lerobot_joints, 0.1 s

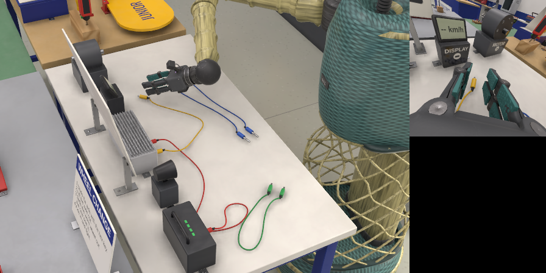R joints 87 46 80 125 21 104 108, 754 -218 72, 78 -45 -44, -51 -86 -1, 34. Torso joints 577. Camera 966 1433 1313, -18 -72 -67, -97 23 2
{"j1.pos": 87.3, "j2.pos": 46.2, "j3.pos": 80.2, "j4.pos": 125.1, "j5.pos": 21.1, "j6.pos": 103.9, "j7.pos": 107.5, "grip.pos": 31, "t1.pos": 577.3}

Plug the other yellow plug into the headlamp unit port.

{"j1.pos": 86.7, "j2.pos": 46.6, "j3.pos": 79.5, "j4.pos": 124.6, "j5.pos": 20.1, "j6.pos": 102.5, "j7.pos": 107.6, "grip.pos": 26, "t1.pos": 577.3}
